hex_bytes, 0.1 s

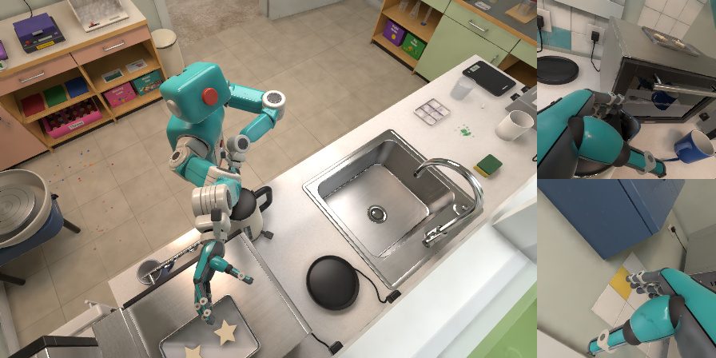R -55 467 60, 69 1 -73, -72 11 -68, 63, tips 10 -8 81, 14 70 82, 3 70 83, -8 70 80, -19 69 68. L -139 810 406, -72 37 -59, -68 -22 70, 63, tips 10 8 81, 14 -70 82, 3 -70 83, -7 -70 80, -14 -68 67. Camera 1065, 1 87 49, 100 -1 0

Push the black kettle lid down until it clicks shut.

7FE8028098008008000008008008008008008008008008008008008008008008007EA7AD72B7B2864863000800800800800800800800800800800800800800800800
